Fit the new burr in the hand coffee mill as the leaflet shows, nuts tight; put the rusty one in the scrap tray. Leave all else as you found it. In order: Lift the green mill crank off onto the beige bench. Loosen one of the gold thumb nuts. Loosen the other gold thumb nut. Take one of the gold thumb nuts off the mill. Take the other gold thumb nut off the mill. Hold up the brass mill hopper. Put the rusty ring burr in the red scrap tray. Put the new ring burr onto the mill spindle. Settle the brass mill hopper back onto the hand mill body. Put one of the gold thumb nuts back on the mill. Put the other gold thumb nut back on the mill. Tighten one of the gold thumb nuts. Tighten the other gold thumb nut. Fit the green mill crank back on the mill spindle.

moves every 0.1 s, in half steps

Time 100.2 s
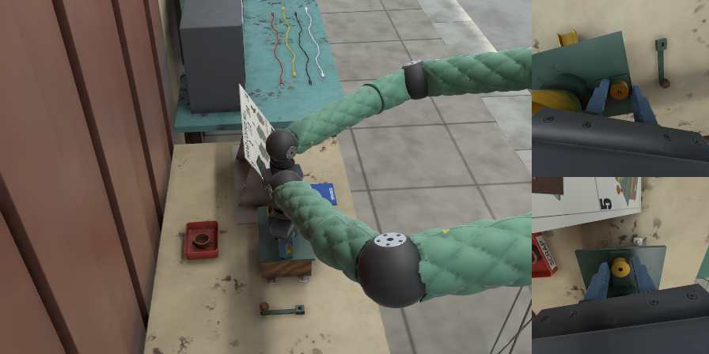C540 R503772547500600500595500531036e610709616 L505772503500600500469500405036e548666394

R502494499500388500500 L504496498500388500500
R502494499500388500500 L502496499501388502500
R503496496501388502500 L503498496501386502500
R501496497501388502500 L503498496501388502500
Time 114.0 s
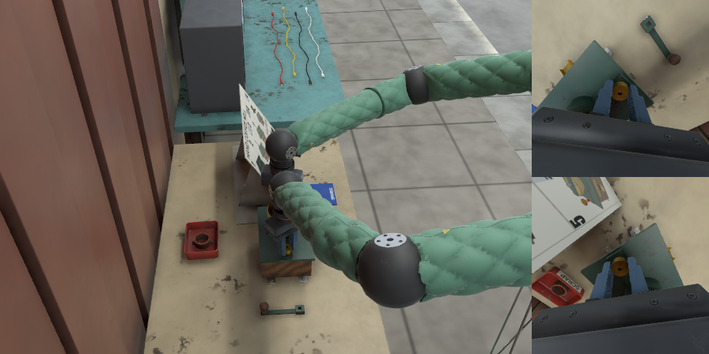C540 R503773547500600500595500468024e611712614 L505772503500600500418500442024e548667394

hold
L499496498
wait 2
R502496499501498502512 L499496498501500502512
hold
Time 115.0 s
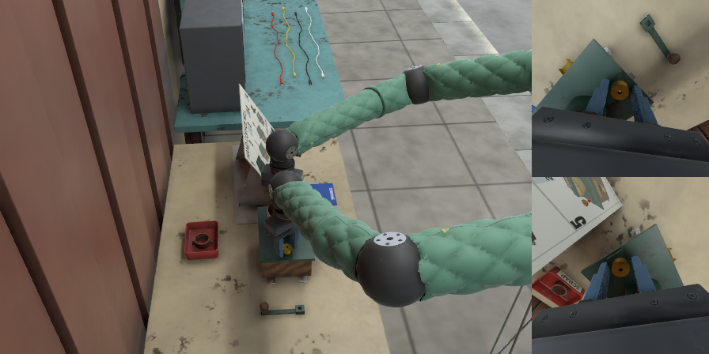C540 R503772547500600500596500473036e611712615 L505772503500600500422499437036e548666394

R502496499500412500500 L504496498500412500500
R502496499501392502500 L501496497501392502500
R502496499501386502500 L502496499501386502500e501514515
R501496497502386499500 L503498496502386499500
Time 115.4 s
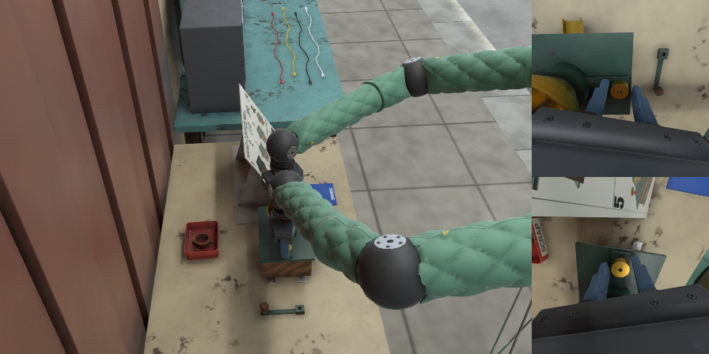C540 R503773547499600500586501551036e610707617 L505772503499600500490500400036e548667393

R501496497502388499500 L504498498502388499500
R503496496500388500500 L503498496501388502500
R504494498500386500500 L502496499501386502500e501516515
R504496498500386500500 L502496499500386500500
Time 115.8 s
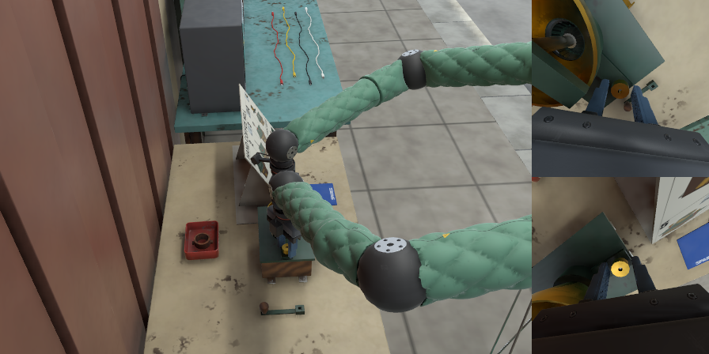C540 R503772547500600500521500598036e608701618 L505772503499600500567500426036e549668393

R502496499500388500500 L504496498500388500500
R502496499500386500500 L503498496501386502500
R501494497500386500500 L501496497501386502500e500514513
R503498496500388500500e480482492 L502496499503388501500
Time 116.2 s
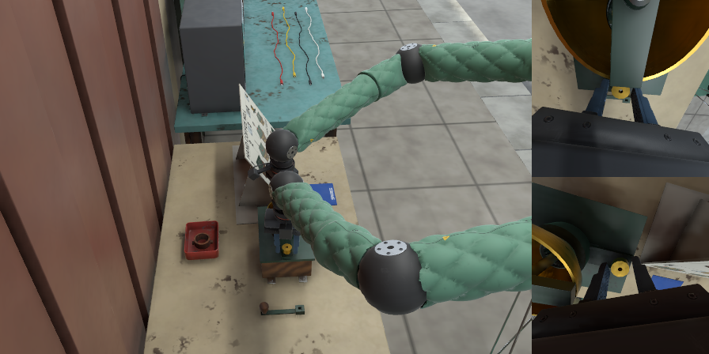C540 R503773547500600500441500581036e606697619 L505772503499600500600501500036e549670393

R501496497501386502500 L502496499503386501500
R502494499501388502500 L503496496500388500500
R504496498502386499500 L504498498500386500500
R502496499502386499500 L502496499501386502500
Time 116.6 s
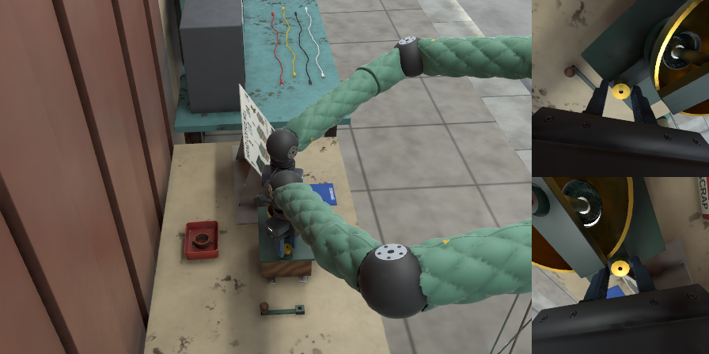C540 R503773547499600500401499510036e605692620 L505772503500600500567500574036e549671392

R501496497500386500500 L501498497501386502500
R503496496500388500500 L504498498500388500500e503518514
R503496496502388499500 L504498498502388499500
R502496499502384499500 L504496498501384502500
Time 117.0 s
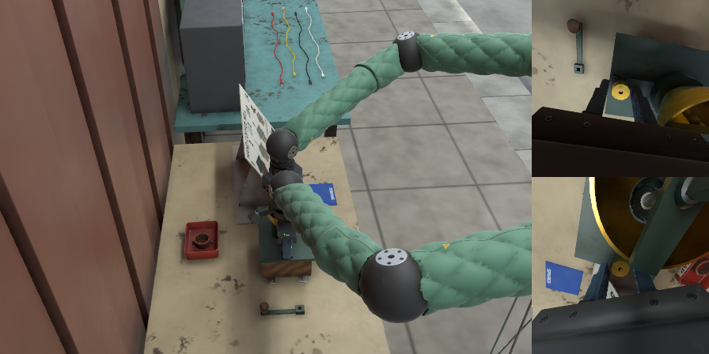C540 R503772547499600500426500433036e603688621 L505772503500600500489500599036e550673391

R501496497500386500500 L503496496500386500500
R504496498500388500500 L502494499500388500500e503520514
R502496499500388500500 L501498497501388502500
R502496499502388499500 L502498499501388502500
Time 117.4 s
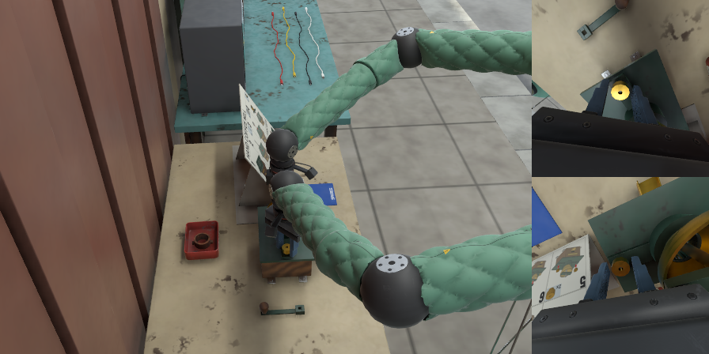C540 R503773547499600500501500400036e602684621 L505772503499600500419499558036e550676391

R501496497502394499500 L504498498502394499500e503522514
R503496496500434500500 L503496496500434500500
hold
L502496499
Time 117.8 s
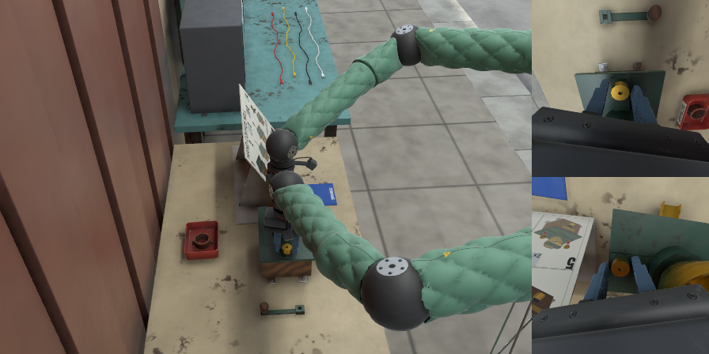C540 R503773547500600500539500408036e602683621 L505772503500600499402500522036e550677390

hold
R501496497500500500476 L502496499500500500476
R501496497
hold
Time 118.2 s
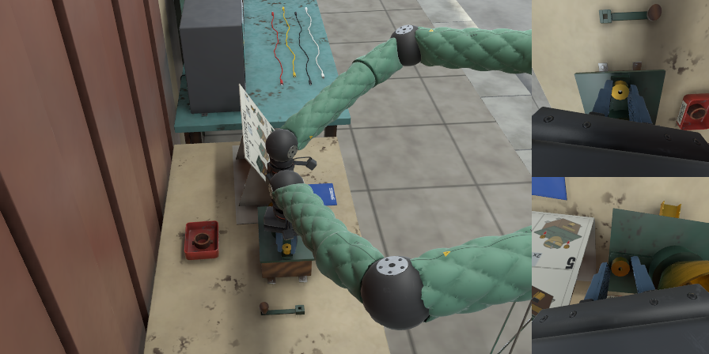C540 R503773547500600500539500408025e602683621 L505772503500600499402500522025e550677391

hold
hold
hold
R502496499500526500500 L501498497500526500500
R502496499500570500500 L501498497500570500500
